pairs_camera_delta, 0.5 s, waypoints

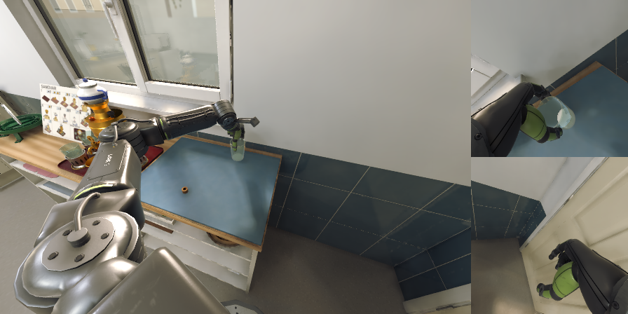R 544 252 87, 0 77 64, 91 -26 31, 38, tips 15 10 124, 15 84 125, 6 43 74, -10 40 66, -22 39 60. L 10 -60 728, 0 75 66, -31 62 -72, 60, tips 15 -10 125, 24 -85 126, 6 -85 125, -10 -43 56, -22 -42 51. Base. Head 37 40. Camera 552, 0 -76 -65

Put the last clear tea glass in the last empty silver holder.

R: position x=+0 y=+0 z=+0 rotation rx=+0.0 ry=+0.0 rz=+0.0 grip=+1 thumb thumb_x=+0 thumb_y=+0 thumb_z=+0 index index_x=+0 index_y=+0 index_z=+0 middle middle_x=+0 middle_y=+0 middle_z=+0 ring ring_x=+0 ring_y=+0 ring_z=+0 little little_x=+0 little_y=+0 little_z=+0 | L: position x=-158 y=+2 z=-68 rotation rx=-0.8 ry=-24.9 rz=-20.9 grip=-15 thumb thumb_x=+1 thumb_y=-29 thumb_z=-5 index index_x=-1 index_y=+15 index_z=-1 middle middle_x=+0 middle_y=+16 middle_z=-3 ring ring_x=+0 ring_y=+0 ring_z=+0 little little_x=+1 little_y=+1 little_z=+1 | base forward=+0 left=+0 turn_left=+0.0
